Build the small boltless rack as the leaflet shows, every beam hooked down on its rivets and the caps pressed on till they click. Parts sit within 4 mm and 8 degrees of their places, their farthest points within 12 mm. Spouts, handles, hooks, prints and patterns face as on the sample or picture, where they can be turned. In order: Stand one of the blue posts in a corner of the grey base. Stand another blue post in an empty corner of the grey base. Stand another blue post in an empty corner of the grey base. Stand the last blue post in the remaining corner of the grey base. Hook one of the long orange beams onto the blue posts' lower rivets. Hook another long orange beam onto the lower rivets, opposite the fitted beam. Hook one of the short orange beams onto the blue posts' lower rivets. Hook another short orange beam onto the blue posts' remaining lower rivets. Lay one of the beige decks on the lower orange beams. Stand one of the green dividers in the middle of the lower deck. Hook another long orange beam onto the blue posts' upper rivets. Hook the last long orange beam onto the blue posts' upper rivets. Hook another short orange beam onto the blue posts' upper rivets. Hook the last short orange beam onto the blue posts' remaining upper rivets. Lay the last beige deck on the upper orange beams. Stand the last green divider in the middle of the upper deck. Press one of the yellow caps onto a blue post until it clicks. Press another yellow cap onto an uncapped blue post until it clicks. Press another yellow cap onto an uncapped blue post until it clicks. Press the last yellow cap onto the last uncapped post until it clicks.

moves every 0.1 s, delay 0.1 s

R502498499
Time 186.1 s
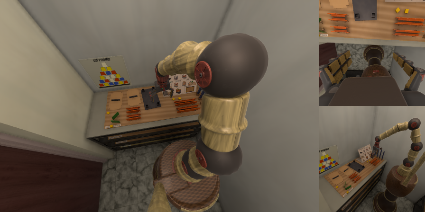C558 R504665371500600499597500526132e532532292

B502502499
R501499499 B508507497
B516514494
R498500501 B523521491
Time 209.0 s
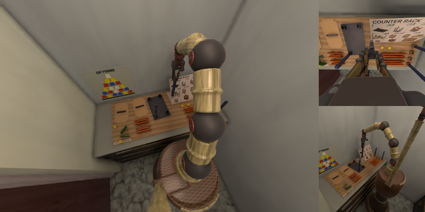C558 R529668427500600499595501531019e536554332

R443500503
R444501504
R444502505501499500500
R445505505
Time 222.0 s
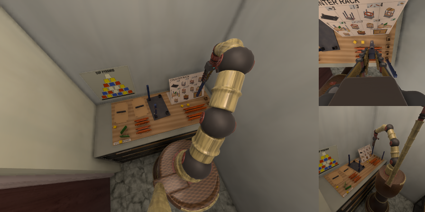C558 R596670427500600500596500528019e566559334

R447485491
R446486493500499501500
R446487495500499501500
R447487496500499501500
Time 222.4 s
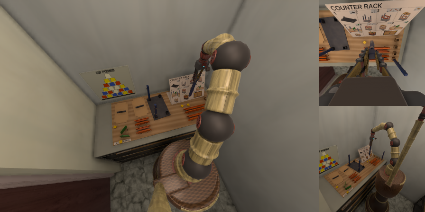C558 R577665425500600500596500529019e558554331

R446488498500499501500
R446489500500499501500
R446490503
R446491505500499501500
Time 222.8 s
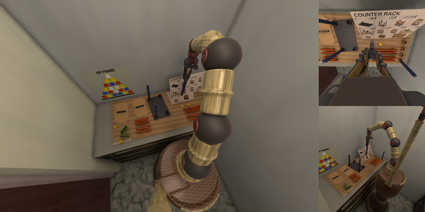C558 R555661425500600499595501530019e549551328

R446493508
R447495510
R448498513500499501500
R449501516
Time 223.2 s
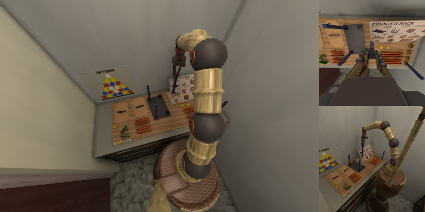C558 R533660429499600499595501531019e540552330

R451506519
R453511521501499500500
R458519522
R463526521501499501500
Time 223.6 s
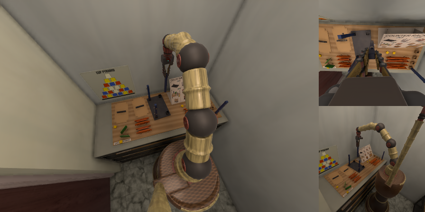C558 R510665439500600499594501533019e528562340

R472535517
R482539513
R492536507
R498528503
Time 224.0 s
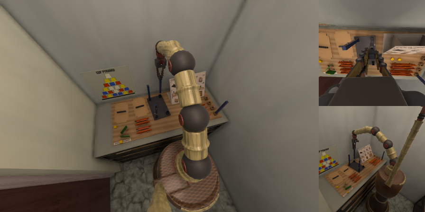C558 R501679444499600499594501533019e524571346

R502518499
R502512498500500500500
R502505499
hold
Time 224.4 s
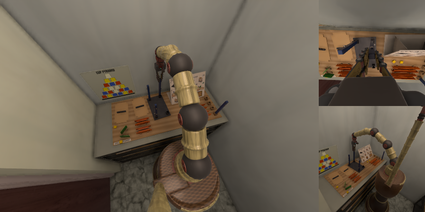C558 R501687445499600499594501533019e523576349

hold
hold
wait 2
R502498499
R503498499
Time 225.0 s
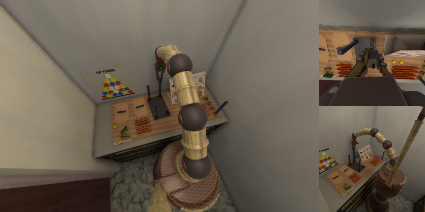C558 R501687445499600499594501533019e523576350

R503498499
hold
hold
hold
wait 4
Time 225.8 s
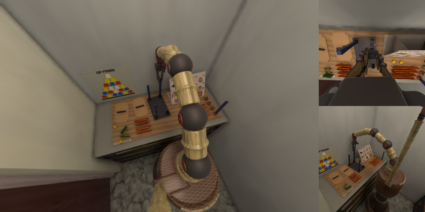C558 R502687445499600499594501533019e523576350

hold
R502502499
R502506498500499500500
R501509498
R501510499
R501514499
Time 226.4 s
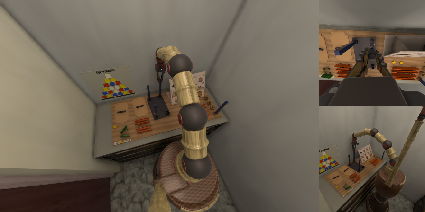C558 R502690445499600499594501534019e523578351

R501518498
R501517498
R501511498
R501504499
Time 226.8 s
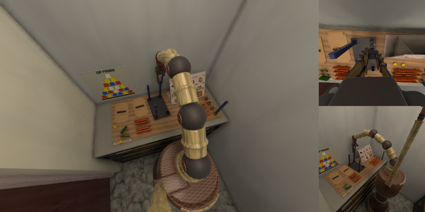C558 R502697445499600499594501534019e523581352

Re498504507
hold
hold
hold
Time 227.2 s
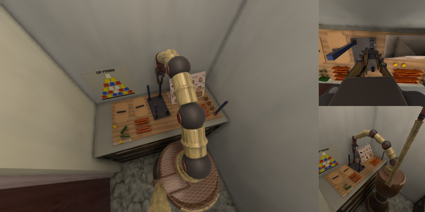C558 R502699445499600499594501534019e523581353

R501499498500500500523
hold
hold
hold
hold
